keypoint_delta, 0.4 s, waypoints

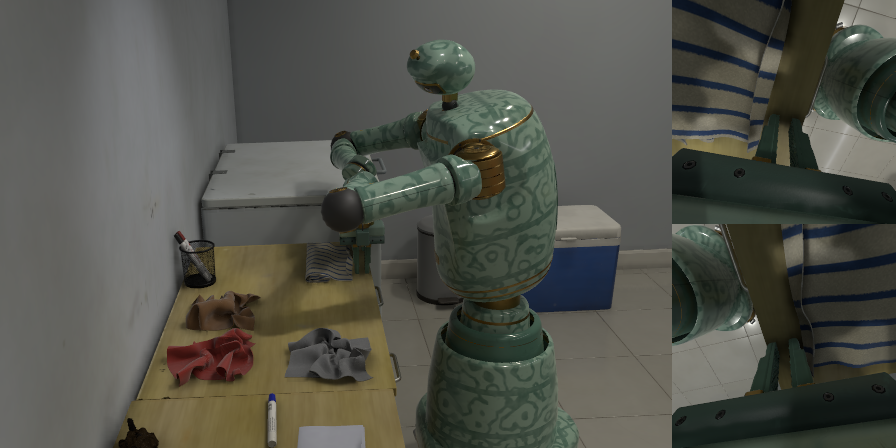R 43 714 1879, -2 100 1, -100 -2 -4, 14. L 46 716 1720, -1 100 0, 100 1 4, 14. Base. Camera 1482, -1 33 94, 100 3 0

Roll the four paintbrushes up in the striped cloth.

R512500500505499501505501501 L512501500504499501504501501 B500500500
